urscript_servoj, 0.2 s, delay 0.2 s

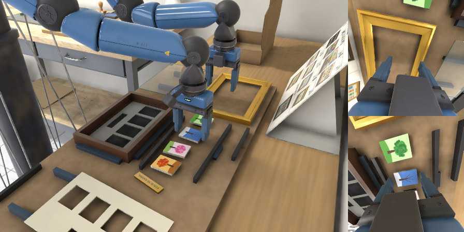R joints -24 47 32 0 -79 -62, 620 29 45, 0 0 -100, 100 -6 0, 73. L joints 5 31 66 0 -98 -95, 618 259 80, 0 0 -100, -100 1 0, 73. Torso joints 784. Base. Camera 886 -563 515, -40 74 -55, 88 47 -2
servoj([-0.4269, 0.8147, 0.5610, -0.0029, -1.3780, -1.0858]) # right
rq_move(57) # right
servoj([0.0825, 0.5460, 1.1601, 0.0050, -1.7048, -1.6587]) # left
rq_move(57) # left
set_torso([0.784])
set_base([0.000, 0.000, 0.0000])

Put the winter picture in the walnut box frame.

servoj([-0.4270, 0.8200, 0.5387, -0.0029, -1.3595, -1.0856]) # right
servoj([0.0826, 0.5465, 1.1591, 0.0051, -1.7044, -1.6588]) # left
set_base([0.000, 0.000, 0.0002])
